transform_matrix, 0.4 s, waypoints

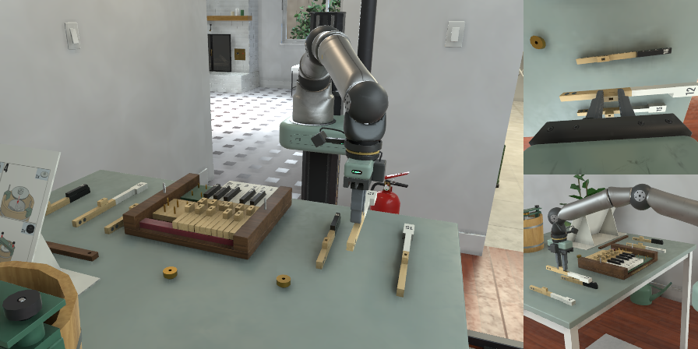R 704 269 97, 0 0 -100, -100 0 0, 25. Base. Camera 1495 370 464, -88 -34 -34, -36 93 0
matrix: 0.004 -1.000 -0.001 0.704 -1.000 -0.004 0.001 0.269 -0.001 0.001 -1.000 0.097; gripper: 0.025
base: 0.000 0.000 0.000

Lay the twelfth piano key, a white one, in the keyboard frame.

matrix: 0.004 -1.000 -0.001 0.701 -1.000 -0.004 0.001 0.184 -0.001 0.001 -1.000 0.122; gripper: 0.013
